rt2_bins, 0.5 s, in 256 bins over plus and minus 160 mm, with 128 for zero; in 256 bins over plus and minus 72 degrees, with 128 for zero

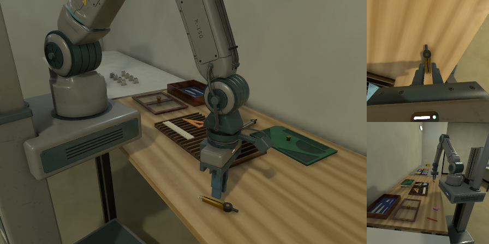R 141 -428 46, 0 1 -100, -98 -21 0, 16. Base. Camera -284 -718 437, 67 63 -41, 69 -73 0

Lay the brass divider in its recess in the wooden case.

0 128 128 125 128 128 128 217 128 128 128
